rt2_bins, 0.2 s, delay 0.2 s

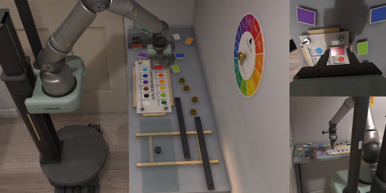R 519 103 33, 0 0 -100, 100 0 0, 58. Base. Camera 406 -1027 1103, 3 66 -75, 100 -4 0

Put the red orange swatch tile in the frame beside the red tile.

0 113 155 141 128 128 133 116 128 128 128
